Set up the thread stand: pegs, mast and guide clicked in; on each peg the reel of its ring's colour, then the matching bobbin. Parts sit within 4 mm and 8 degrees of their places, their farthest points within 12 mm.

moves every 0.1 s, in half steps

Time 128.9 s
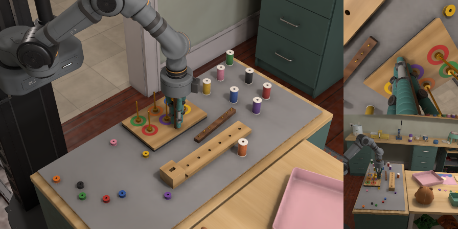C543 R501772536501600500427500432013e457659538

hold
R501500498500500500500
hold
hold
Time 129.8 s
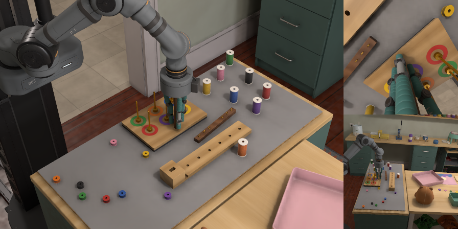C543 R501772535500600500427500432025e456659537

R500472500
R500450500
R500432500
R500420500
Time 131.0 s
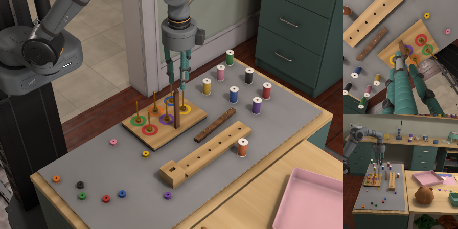C543 R505730536501600500432501426041e447646541

R560516511499468502500
R560542511500468500500
R553562510500470500500
R546580507501474498500
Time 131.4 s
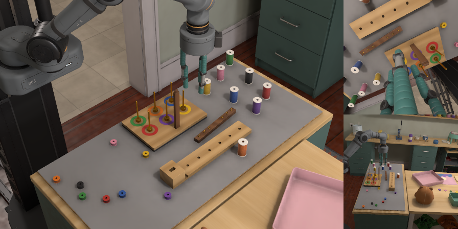C543 R517737539499600500451500413046e460656543

R544592507499476497500
R544596507499476497500
R543596509501478498500
R539590507501480498500
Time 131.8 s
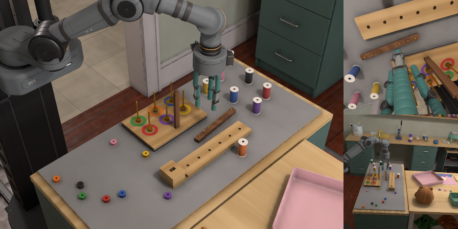C543 R526758540499600500468500405046e470670544

R534580504499482497500
R525556504499486497500
R517534502499492497500
R509516500499496497500
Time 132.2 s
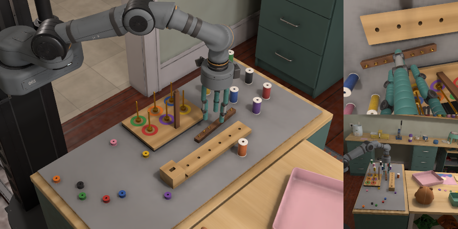C543 R532771541499600500478500402046e476680546

hold
hold
hold
R499506502
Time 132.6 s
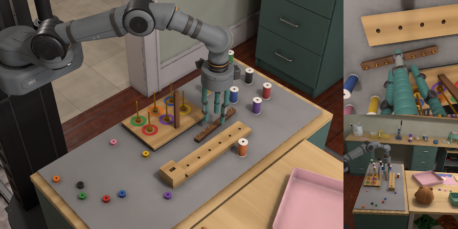C543 R532771541500600500479500402046e476681546

R499516502
R501528503
R501534503
R501528503
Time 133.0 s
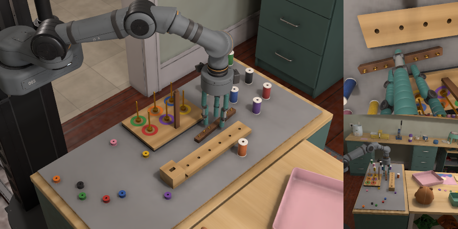C543 R532777542500600500479500402046e477683546

R500516500502500501460
R499508497503500499460
R501506498501500498460
R500502500500500500460
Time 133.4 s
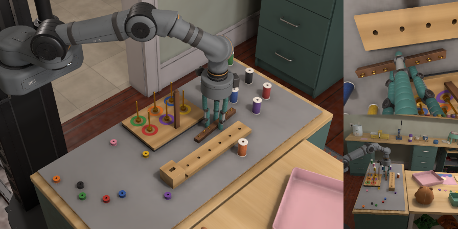C543 R532779542500600501479501402036e477685545

hold
hold
hold
hold
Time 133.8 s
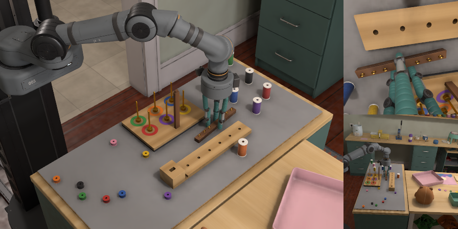C543 R532779542500600501479500402030e477685545

hold
R500490500
R496476500
R488456498500502500500
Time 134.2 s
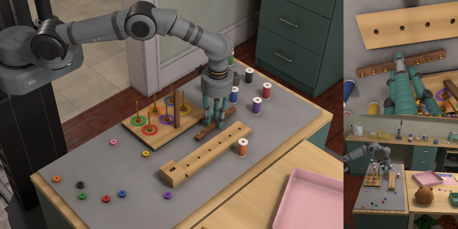C543 R532777542500600501479500402030e477683545

R478436495
R469420495500502500500e464438490
R464412495499504502500e461438493
R463410494e460440495
